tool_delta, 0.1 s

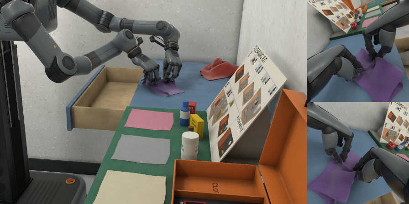R 16 496 1542, 20 96 18, 77 -4 -64, 0, tips 15 40 123, 24 53 126, 6 56 121, -13 41 58. L 74 497 1583, -23 96 -14, -41 4 91, 1, tips 17 -38 124, 24 -53 126, 6 -57 121, -13 -41 59. Base. Camera 1336, 1 36 93, 100 -3 0

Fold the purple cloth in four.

R502500493500500500500t506531485i498478490m500493497r500501499 L502500492500500500499t505467484i498522490m500507496r500499498 B500500500
